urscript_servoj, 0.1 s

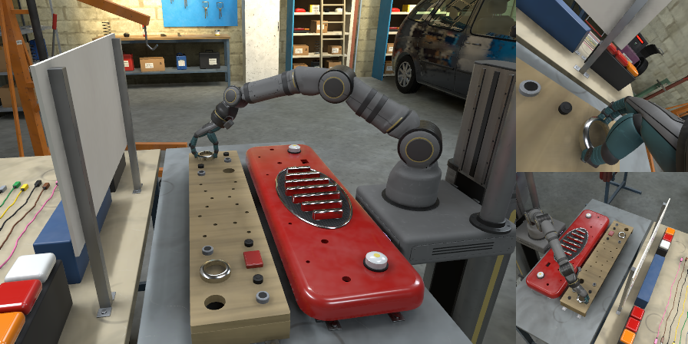R joints 32 52 -3 57 19 38 -27, 606 -315 925, 0 0 -100, 95 -30 0, 50, tips 12 7 104, 19 68 105, 4 71 105. Torso joints 520. Base. Camera 623 846 1374, -15 -90 -41, -99 16 0
servoj([0.5611, 0.8994, -0.0517, 0.9874, 0.3354, 0.6547, -0.4768])
rq_move(97)
set_thumb([0.012, 0.007, 0.104])
set_index([0.019, 0.068, 0.105])
set_middle([0.004, 0.071, 0.105])
set_torso([0.520])
set_base([0.000, 0.000, 0.0000])

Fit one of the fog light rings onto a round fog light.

servoj([0.5921, 0.7424, -0.0409, 1.1442, 0.3426, 0.6628, -0.5135])
rq_move(143)
set_thumb([0.013, 0.025, 0.102])
set_index([0.018, 0.057, 0.104])
set_middle([0.004, 0.064, 0.104])
set_base([0.000, 0.000, 0.0001])
